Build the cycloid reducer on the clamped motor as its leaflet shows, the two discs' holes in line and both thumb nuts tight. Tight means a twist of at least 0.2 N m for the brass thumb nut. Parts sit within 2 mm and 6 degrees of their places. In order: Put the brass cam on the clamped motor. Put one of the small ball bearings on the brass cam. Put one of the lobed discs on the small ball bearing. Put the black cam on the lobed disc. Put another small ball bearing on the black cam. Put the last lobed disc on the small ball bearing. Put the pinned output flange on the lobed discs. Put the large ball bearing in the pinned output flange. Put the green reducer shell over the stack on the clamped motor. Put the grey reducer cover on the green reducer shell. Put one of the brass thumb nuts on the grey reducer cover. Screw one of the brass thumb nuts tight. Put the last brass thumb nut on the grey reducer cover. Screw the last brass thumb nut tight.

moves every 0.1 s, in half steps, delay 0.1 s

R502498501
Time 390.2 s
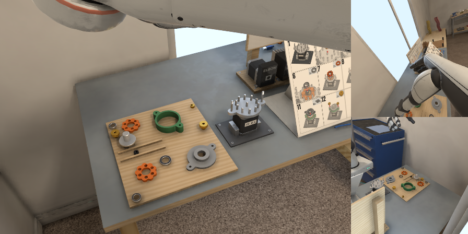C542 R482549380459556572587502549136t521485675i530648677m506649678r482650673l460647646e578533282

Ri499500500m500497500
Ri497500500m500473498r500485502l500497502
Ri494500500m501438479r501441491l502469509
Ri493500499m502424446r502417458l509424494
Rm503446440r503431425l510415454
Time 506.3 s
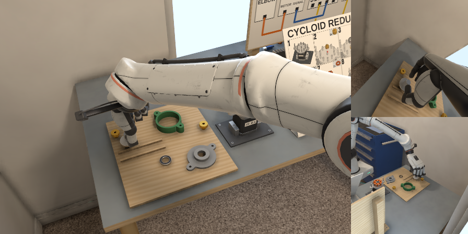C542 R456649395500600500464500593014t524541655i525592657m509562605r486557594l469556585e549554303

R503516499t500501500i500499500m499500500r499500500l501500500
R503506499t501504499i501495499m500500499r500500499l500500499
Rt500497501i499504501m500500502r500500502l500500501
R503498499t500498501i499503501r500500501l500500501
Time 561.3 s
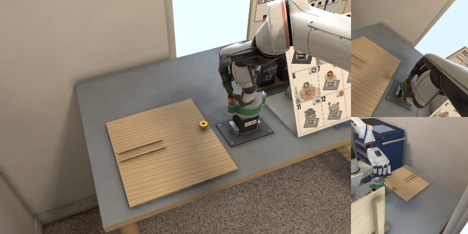C542 R528626404499600499472500596007t522545655i526584657m509564589r486560580l469559572e576549277

R497498497500550500500
R497498497500554500500
R496496498501560498500
R496496498501566498500
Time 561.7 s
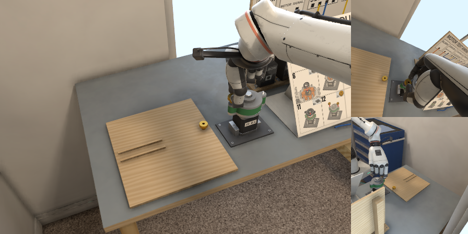C542 R528626404499600499511501599007t522546655i525584657m509564589r486560580l469559572e576549278

R496498498501574498500t504508497r500501499
R496498498498584499500
R496498498498568499500t502503499i501497499
R497498501499532497500t499500500i500500499r500499500
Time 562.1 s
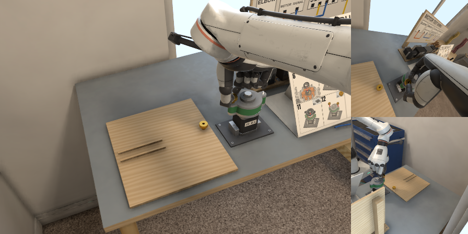C542 R528626403499600500563501577007t522546655i525584657m509564589r486561579l469559572e571549287

Rt500499500i500501500
Rt500498500i500502500
R500498500t500497500i500503500
R501498498500500500500t500494500i499507500m500499505r500499502l501498503
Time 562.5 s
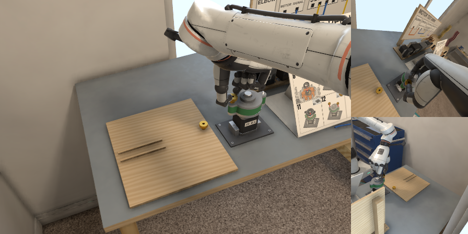C542 R528626403500600500569500573009t522545655i526586657m509564589r486560580l469559572e568549291

Rt501496500m500499508r500499505l501497504
Rt502499500m500499508r500499505l501497508
Ri500501499m500500509r500498509
Ri500500499m500500508l500499505
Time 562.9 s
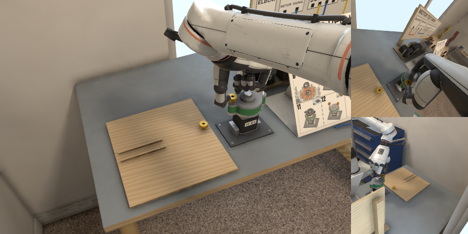C542 R528626403500600500569500573015t523541655i525592657m509562597r486559585l470556579e568549291

Rm499499506r500499507
Rr500500503l501500503
Rm500500502r499500502
hold
Rl500500501
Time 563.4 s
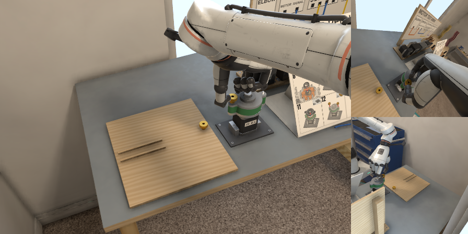C542 R528626403500600500569500573014t524541655i525592656m509562605r486557594l470556584e568549291

R503500499500476500500
R504502500500436500500
R507502499500416500500
R505500498502422501500
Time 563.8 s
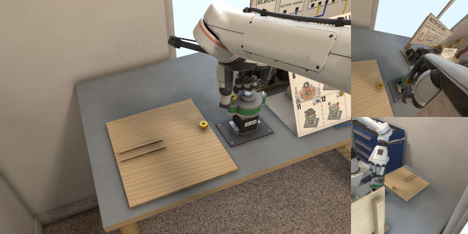C542 R528626404501600499544501590014t524541655i525592656m509562605r485557594l470555584e571549287

R501502498502432501500
R500502500501438503500
R501502503501446503500
R501500503503452503500
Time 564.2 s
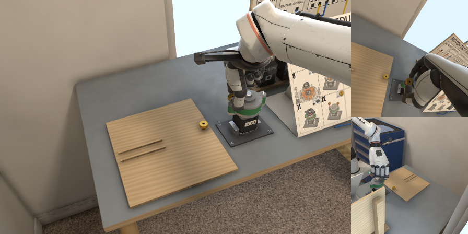C542 R528627404501600499494501600014t524541655i525592656m509562605r485557594l470555584e576549278

R502502501501452503500
R502502501502452501500
R502504501501454503500
R500504500499452502500
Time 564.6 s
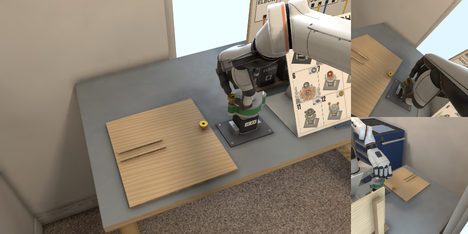C542 R528628404501600500458500591014t524541655i525592656m509562605r485557594l470555584e575549278

R499504502499452502500
R499502502499452502500
R499502502499446502500
R497502501499440502500
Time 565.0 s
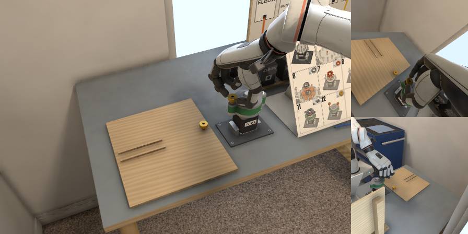C542 R528628405501600501424500565014t524541655i525592656m509562605r485557594l470555584e573548286

R497504501497440501500t501502500i500498500
R500502500497458501500t500505500i500495500
R500500500t500501500i500499500
R501498498497516501500t501506497i501494497m500500498r500500498l501500498
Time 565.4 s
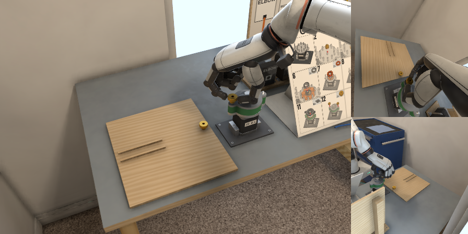C542 R527629405500600501408500539011t524544655i525589657m509562605r485557594l470555584e572549294

R501500498499544502500t501514493i502488493m500499495r500500496l501501496
R502498496499558502500t502521490i503482490r500500496
R500496496502562501500t503521491i503483492m500500495r500500496l501501496
R499496497502556501500t504521491i503482492m500500495r500500496l501501497
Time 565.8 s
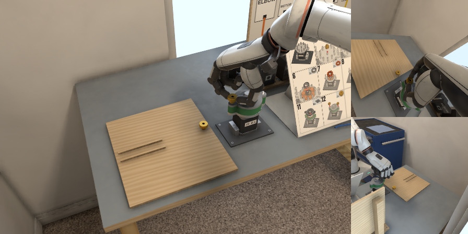C542 R528629405500600499425501567006t523546653i525586654m509561601r486557590l470556581e573549288

R499496497502552501500t504520492i503484493r500501496l501501497
R499496497503548499500t505518492i503485493m500500496r500501496l500501497
R499496497503548499500t504515494i502488495m500500496r500501496l500501497
R499496497503548499500t504512495i502491496m500500496r500501496l500501497
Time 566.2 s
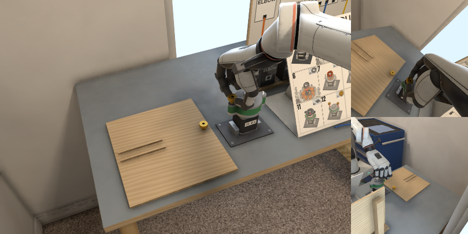C542 R528629404499600499457500590006t523546654i526586655m509561595r486558585l470558576e575549279

R499496497501546498500t503510496i501492497m500501496r500501496l500501497
R499498497501546498500t503508497i501494498r500501497
R498498499501548498500t503507497i500495498m500502498r500502498l500501498
R498498499501548498500t503506497i501496498m500502498
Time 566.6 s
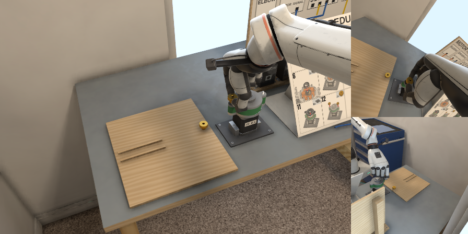C542 R529629404499600500491500600007t523546654i525587656m509562590r486559580l469559573e576549277

R499498497501554498500t503505498r499502499
R499498497501566498500i500497499
R498498499500576500500t502506498i501495498
R498498499500564500500t500503499i500498499
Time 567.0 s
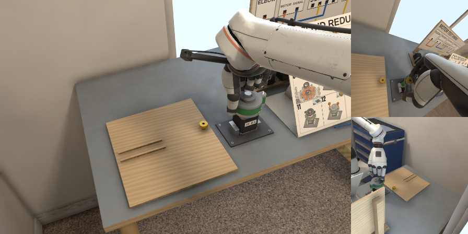C542 R529629403499600501543500590009t525545654i525587656m509564589r485561579l469560572e574548283

R499498502499532497500t499500500i501500500r501500500
R499498502497492497500t500499500i500501500
R501498503497450497500t501499500i500502500
R501498503499428497500t501498500i499502500
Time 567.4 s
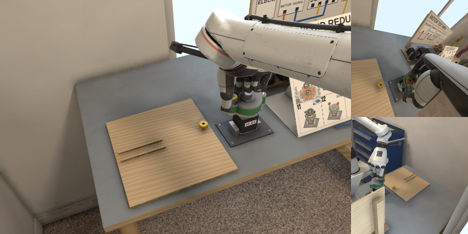C542 R528629403500600500547500588011t523544655i525588656m509564589r487560580l469560572e572548286

R502498501500428500500i500502500
R502498501501440503500
R502498501501450503500t500499500i500501500m500498506r499500504l501498505
R502498501502452501500m500497510r499498505l500498504
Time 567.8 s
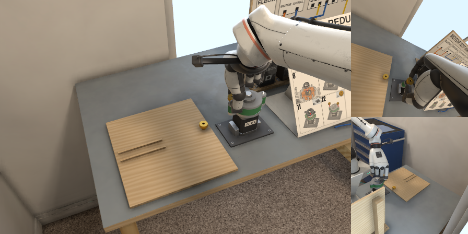C542 R528629404501600499499501600014t524542655i525591656m509564589r487560580l469560572e576549279

R502498501502452501500i499501500m500497511r500496506l501497508
R501498503501452503500m500500509r500498508l500499505
R501498503501452503500m500501506l500501504
R499500502499452502500m499501504r500501505l500500502
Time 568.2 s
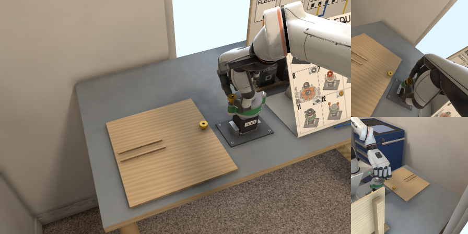C542 R528629404501600500458501591014t524541655i524592656m509562603r486557590l469557581e575549278

R500500500499452502500r500500503l501500502
R500500500499452502500
R500498500499448502500m500500501r500500502l501499502
R497500501499444502500
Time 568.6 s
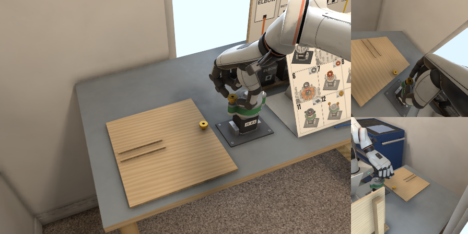C542 R528629405501600501428500569014t524541655i524592656m509562605r486557593l470557583e573548284

R497500501497442501500
R497500501497448501500t500503500i500497500l500499501
R500500500497468501500t500505500i500496501
R501500498497492501500t500501500i500495500
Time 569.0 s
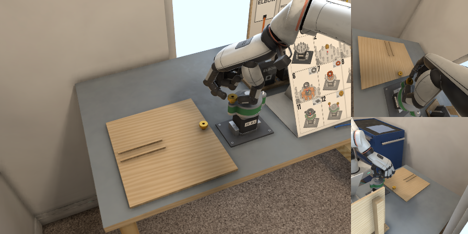C542 R527629405501600501409500541012t524542655i524591656m509561605r486557594l470555584e572549293

R501500498497526501500t500502499i500498499m500500499r500500499
R501500498499550502500t501509496i501492496m500500496r500500496l501501497
R502498496501560503500t502516493i503487493m500500495l501501496
R502496496502560501500t503519491i503484491m500500495r500500496
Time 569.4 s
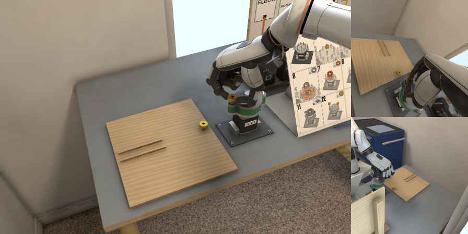C542 R528629405500600499420500560008t523545654i525586655m509561602r486557592l470556583e573549290

R500496496502554501500t503516493i502487493m500500495r500500496l501501496
R500494496503550499500t503517494i502486494m500500496r500500496
R499494497503550499500t503515495i502488495m500500496r500500496l501501497
R499496497503548499500t504513495i502489495m500500496r499501496l500501497
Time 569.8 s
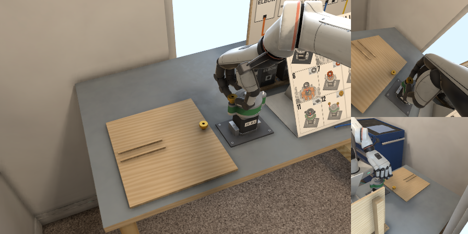C542 R528629404500600499455501589006t522546654i525586655m509561596r486557586l470557578e575549279

R499496497503548499500t504511496i502491497m500500496r499501496l500501497
R499496497500546500500t503508497i501493498m500501496r500501496l500501497
R499496497500546500500t503507497i501495498r500501497l500501497
R498498499501548498500t502505498i500496498m500502498r500501497
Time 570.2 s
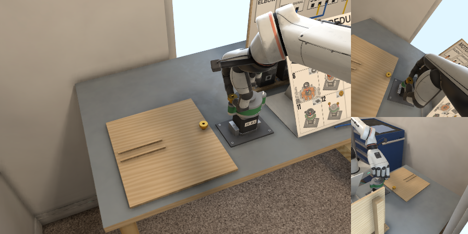C542 R529629404499600499489501599007t523546654i525586656m509562591r486558581l469558574e576549277

R498498499501548498500t502503499i500498499m500502498r499502498
R498498499501558498500t502502499i500499499m500501500r499502499
R499498497501570498500m500500501r499501501l500500501
R499498497499578497500m500499502r500500501
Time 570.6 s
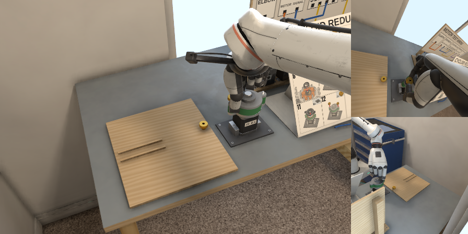C542 R529629403499600500526500596009t523545654i525587656m509564590r486560580l469559573e576549279

R500498500499554497500t500501500i500499500m501500500
Rt499500500i500500501m500501499r500500499l500500499
R501498503499478497500t500499500i500501500
R501498503499440497500t500498500i500502500
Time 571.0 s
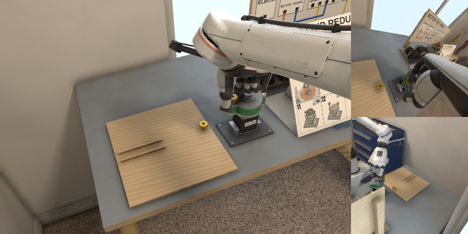C542 R528629403500600501553500585010t523544655i525587657m509564590r486560580l468559573e571549287

R502498501498426499500t500498500i500503500l501500500
R502498501500432500500t500497500
R502498501502444501500
R502496501501450503500t500499500i499501500m500498504r500499502l501499502
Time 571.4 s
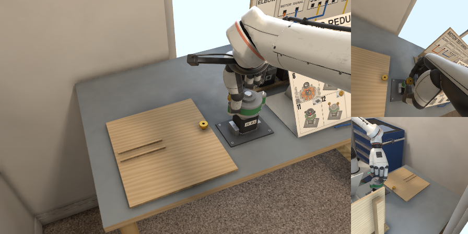C542 R528629404501600499505501600015t523541655i525590657m509565590r486560580l469559573e576549280

R502498501501452503500m500499508r500499505l500500504
R501498503501452503500t501501500i500501500m500500508r500499505l500498505
R502498501502452501500m500500508r500498509l502496505
R502498501502452501500m500499507r500499507l502497505
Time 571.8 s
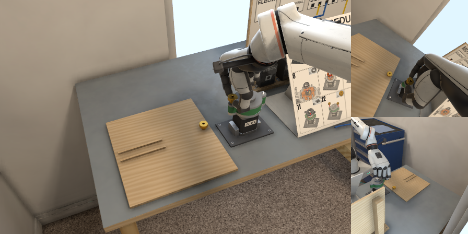C542 R528629404501600499469501595015t524541655i525591657m509563598r486558585l469557577e576549277

R500500500499452502500m500500503r500499506l501498504
R499500502499454502500m500500503r500500503
R499498502499452502500r500500502l500500502
R499498502499446502500
